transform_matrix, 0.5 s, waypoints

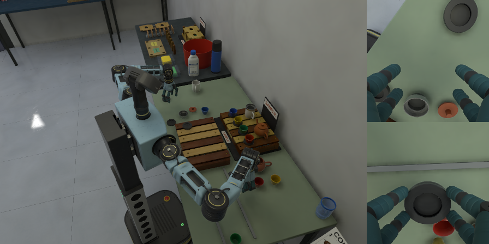R 376 -390 940, 1 -1 -100, 31 95 -1, 46, tips 19 -32 131, 19 31 131, -19 33 131, -19 -32 131. L 399 428 939, 0 -1 -100, 90 44 -1, 69, tips 19 43 131, 19 -43 131, -19 -42 131, -19 43 131. Base. Camera -203 -870 2072, 34 63 -70, 86 -51 -4
right matrix: -0.952 0.307 0.007 0.376 0.307 0.952 -0.015 -0.390 -0.011 -0.012 -1.000 0.940; gripper: 0.046; thumb: 0.019 -0.032 0.131; index: 0.019 0.031 0.131; middle: -0.019 0.033 0.131; ring: -0.019 -0.032 0.131
left matrix: -0.444 0.896 -0.001 0.399 0.896 0.444 -0.012 0.428 -0.010 -0.006 -1.000 0.939; gripper: 0.069; thumb: 0.019 0.043 0.131; index: 0.019 -0.043 0.131; middle: -0.019 -0.042 0.131; ring: -0.019 0.043 0.131
base: 0.000 0.000 0.000

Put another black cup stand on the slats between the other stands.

right matrix: -0.952 0.307 0.003 0.340 0.307 0.952 -0.003 -0.254 -0.003 -0.002 -1.000 0.940; gripper: 0.043; thumb: 0.019 -0.031 0.131; index: 0.019 0.029 0.130; middle: -0.019 0.028 0.130; ring: -0.019 -0.029 0.130
left matrix: -0.342 0.940 0.005 0.411 0.940 0.342 -0.002 0.532 -0.003 0.004 -1.000 0.903; middle: -0.019 -0.043 0.131; ring: -0.019 0.044 0.131
